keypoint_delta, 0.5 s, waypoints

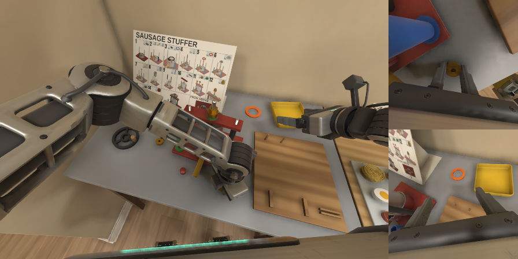R 306 353 311, -23 66 71, 95 0 30, 90. L 92 517 150, 0 100 1, 42 1 -91, 28. Base. Head -4 54. Camera 529, 0 81 59, 100 0 0

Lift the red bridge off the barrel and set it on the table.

R500500500 L500500500508500482492500518 B500500500
